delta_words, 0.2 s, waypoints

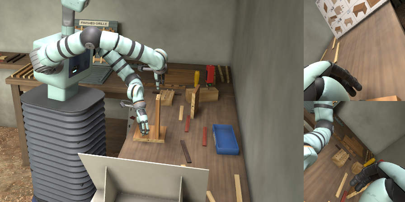R 47 609 1542, 3 99 12, 24 -12 96, 45, tips 13 10 104, 18 68 106, 4 67 105. L -30 842 1496, 4 100 -7, -44 8 89, 16, tips 12 -26 104, 18 -54 106, 3 -55 105. Base. Camera 893, 1 41 91, 100 -2 0

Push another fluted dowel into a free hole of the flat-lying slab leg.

R right 0 tipaway 0 close 1t500500500i500500500m500500500 L left 1 down 17 away 3 tipaway 0 open 2t500502501i500500500 B500500500
